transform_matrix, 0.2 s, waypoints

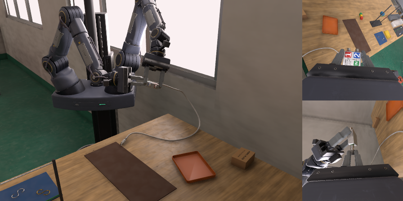R 403 305 228, 32 95 0, 20 -6 -98, 11. L 465 341 243, 69 -15 -70, 13 -94 33, 54. Camera 1494 346 632, -91 -1 -41, -1 100 -2
right matrix: 0.925 0.200 0.323 0.403 -0.317 -0.063 0.946 0.305 0.209 -0.978 0.005 0.228; gripper: 0.011
left matrix: 0.708 0.129 0.694 0.465 0.319 -0.935 -0.152 0.341 0.630 0.330 -0.703 0.243; gripper: 0.054

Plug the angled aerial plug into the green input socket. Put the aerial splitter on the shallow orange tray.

right matrix: 0.924 0.199 0.325 0.409 -0.319 -0.062 0.946 0.305 0.209 -0.978 0.006 0.229; gripper: 0.000
left matrix: 0.720 0.124 0.683 0.465 0.312 -0.937 -0.159 0.340 0.620 0.328 -0.713 0.243; gripper: 0.044
